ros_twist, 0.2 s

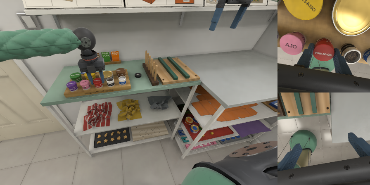R 503 -542 309, 0 0 -100, 0 -100 0, 110. L 652 20 62, 0 0 -100, -14 -99 0, 45. Base. Camera 135 -32 399, 70 -25 -67, -34 -94 0

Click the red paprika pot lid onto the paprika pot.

right_twist: {linear: {x: 0.007, y: 0.000, z: -0.003}, angular: {x: 0.00, y: 0.00, z: 0.00}}
right_gripper: {position: 0.110}
left_twist: {linear: {x: 0.004, y: 0.000, z: -0.013}, angular: {x: 0.00, y: 0.00, z: 0.00}}
left_gripper: {position: 0.035}
cmd_vel: {linear: {x: 0.000, y: 0.000}, angular: {z: 0.00}}
